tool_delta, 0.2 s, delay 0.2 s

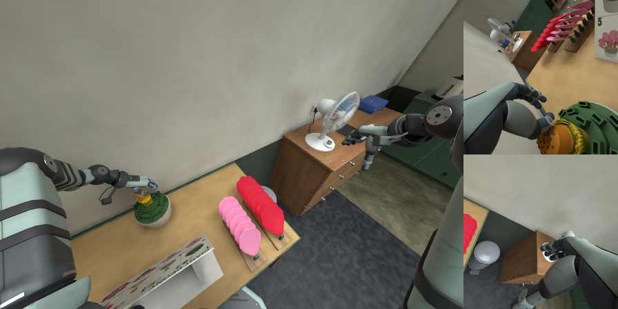R 344 306 307, 0 100 0, 3 0 100, 81, tips 13 -10 103, 18 89 104, 3 90 105, -11 90 102. L -375 601 365, -1 100 1, -89 0 -46, 24, tips 17 -32 101, 21 -70 106, 5 -68 105, -8 -34 53. Base. Camera 826, 0 71 71, 100 0 0

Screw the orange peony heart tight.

R509501498500499500500 L494517510499501401542t494535502i500499499m500497500r500501502 B500501502
